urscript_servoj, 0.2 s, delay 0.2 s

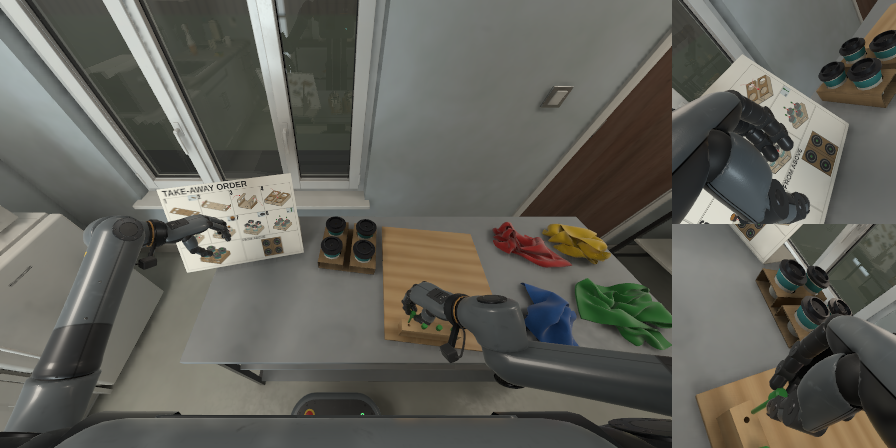R joints 10 97 -69 143 -7 -30 75, 336 -201 140, -1 0 -100, 86 51 -1, 5, tips 17 36 124, 25 59 125, 6 56 125, -13 42 57. L joints -5 38 14 114 73 -72 -32, 507 341 204, 13 -21 -97, -77 60 -23, 44, tips 17 -17 124, 26 -77 124, 6 -77 124, -15 -77 121. Torso joints 811. Base. Head 0 49. Camera 128 0 723, 66 0 -75, 0 -100 0
servoj([0.1750, 1.6925, -1.2023, 2.5014, -0.1147, -0.5303, 1.3055]) # right
rq_move(242) # right
set_thumb([0.017, 0.036, 0.124]) # right
set_index([0.025, 0.059, 0.125]) # right
set_middle([0.006, 0.056, 0.125]) # right
set_ring([-0.013, 0.042, 0.057]) # right
servoj([-0.0903, 0.6564, 0.2372, 1.9932, 1.2663, -1.2521, -0.5595]) # left
rq_move(139) # left
set_thumb([0.017, -0.017, 0.124]) # left
set_index([0.026, -0.077, 0.124]) # left
set_middle([0.006, -0.077, 0.124]) # left
set_ring([-0.015, -0.077, 0.121]) # left
set_torso([0.811])
set_base([0.000, 0.000, 0.0000])
set_head([0.0008, 0.8494])

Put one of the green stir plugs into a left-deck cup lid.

servoj([0.8529, 1.7587, -1.8824, 2.5112, -0.2365, -0.4918, 1.5050]) # right
rq_move(255) # right
set_thumb([0.018, 0.046, 0.120]) # right
set_index([0.025, 0.053, 0.123]) # right
set_middle([0.006, 0.051, 0.123]) # right
set_ring([-0.013, 0.041, 0.057]) # right
servoj([-0.0901, 0.6568, 0.2377, 1.9940, 1.2665, -1.2524, -0.5592]) # left
set_index([0.027, -0.077, 0.124]) # left
set_base([0.000, 0.000, 0.0005])
set_head([-0.0006, 0.8497])
